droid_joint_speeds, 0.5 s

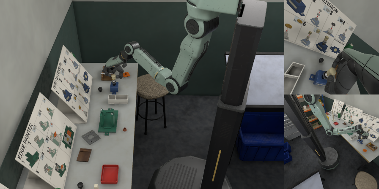R joints 25 9 98 15 -74 -26, 600 -169 96, 0 -1 -100, 100 1 0, 16, tips 22 31 129, 23 81 131, 8 52 89, -14 48 80. Torso joints 743. Base. Camera -103 1222 1313, 26 -70 -66, -94 -34 -1

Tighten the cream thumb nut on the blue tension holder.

[0.17, 0.38, -0.54, 0.63, -0.57, -1.44, 0.86, 0.000, 0.000, 0.000, 0.000, 0.000, 0.000, 0.000, 0.000, 0.000, 0.000, 0.000, 0.000, 0.000, 0.000, 0.000, 0.000]
